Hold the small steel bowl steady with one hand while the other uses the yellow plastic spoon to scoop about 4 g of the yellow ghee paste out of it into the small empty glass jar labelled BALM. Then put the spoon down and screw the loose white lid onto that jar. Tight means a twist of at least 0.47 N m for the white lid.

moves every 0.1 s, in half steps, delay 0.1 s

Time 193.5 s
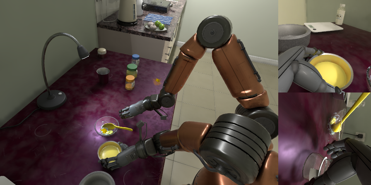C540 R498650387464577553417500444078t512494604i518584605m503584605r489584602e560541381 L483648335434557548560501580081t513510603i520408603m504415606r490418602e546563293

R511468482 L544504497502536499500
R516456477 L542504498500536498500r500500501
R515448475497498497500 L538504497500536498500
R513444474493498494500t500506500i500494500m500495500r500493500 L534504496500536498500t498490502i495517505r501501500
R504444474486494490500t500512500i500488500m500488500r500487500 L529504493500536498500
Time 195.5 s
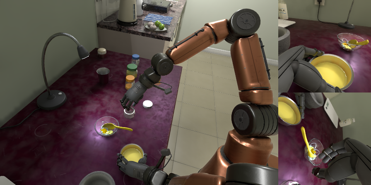C540 R499622372484598514428498431022t513522605i518556606m503556606r489557602e589542400 L503647332494557582600501506081t513511603i519408603m503416606r491418602e541555265

R488494483472488479500 L516504494501536496500
R486494480472488479500 L515504491501536496500
R486496480472488479500 L515504491500536498500e491516454
R488502483472488479500 L516504494500536498500i496517504m502505500r499500500e492518459
R488510483472490479500 L514504495499532498500e494520459
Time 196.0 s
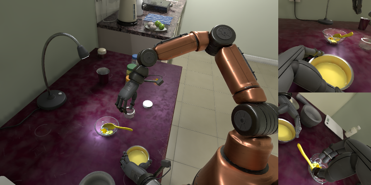C540 R496621365504599486435492424022t513522605i518556606m503556606r489557602e582560411 L508647330521557580597501474081t513511603i519408603m503416606r490418602e539558252

R486522480472490481500 L509506496498522500500
R486532480474488481500 L507506496498514500500
R487538484474488481500 L505506497499508498500
R487538484476490482500
R491530485483494485500
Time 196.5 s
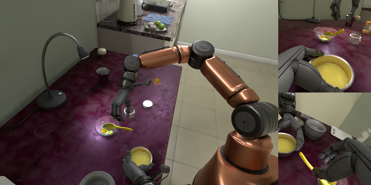C540 R493629359527588462442483421022t513522605i518556606m503556606r489557602e567582413 L510647329533557575591501460081t513511603i519409603m504416606r490419602e538561245

R496518491490496491500
R499508498
hold
hold
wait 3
R500498500
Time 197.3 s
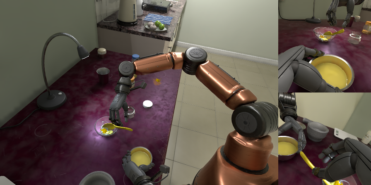C540 R492631358531585458442482420022t513522605i518556606m503556606r489557602e564585412 L510647329533557575591501459081t513511603i519409603m504416606r490419602e538561245

Lt500488502m501504500
hold
hold
R500502498t500502500i500498500m500499500r500498500
R503506497t500506499i500495499m500498499
R508510494500498500500t500501500i500498500m500499500
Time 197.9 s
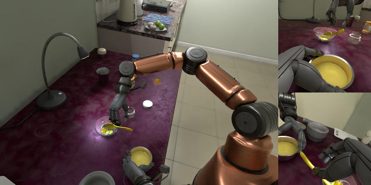C540 R492631358531585458442482420020t513523605i518555606m503556605r489556602e564585412 L510647329533557575591501459081t514510603i519409603m504415606r490419602e538561245

R511514490500498498500m500499500 L502504500t498491502i497516504
R511518488502498499500i500502500
R511516490t500499500
R508512494
R505508497500498498500
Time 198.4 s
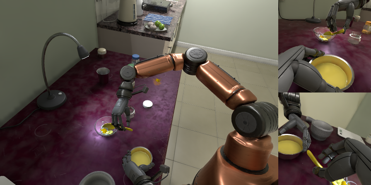C540 R495635355532586460444483419018t512524605i518555605m503555605r489555602e565586413 L510647329533557575591501460081t513512603i520410604m504416606r490419602e538561245

R503504497
R500500498500500500500
R500500500 L502504499
Rt500505500i500495500m500495500r500495500
hold
Rt500505500i500495500m500495500r500495500
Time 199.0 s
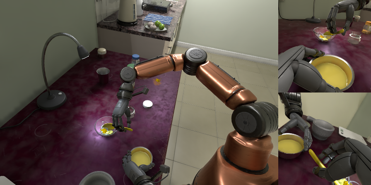C540 R496636355533586460444483419017t512524604i518554605m503554605r489554602e565586413 L510647329533557575591501460081t513512602i520410604m504416606r490419602e538561245

Rt500505500i500495500m500495500r500495500
Rt500504500i500495500m500495500r500495500
Rt500504500i500495500m500494500r500495500
Rt500500499i500494500m500494500r500495500
Rt500505498i500498499m500499499r500494500
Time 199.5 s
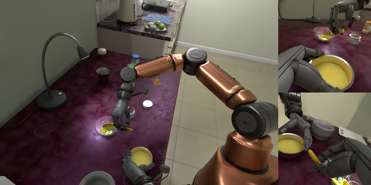C540 R496636355533586460444483419004t513530605i518547606m503546606r489546602e565586413 L510647329533557575591501459081t513512602i520410604m504416606r490419602e538561245

Rt501512496i499496497m500499498r500496500
Rt502519494i499493496m500498498r501498499
Rt502518493m500497498r501497499
Rt501517494i499491496m501496498
Ri499490496r501497498
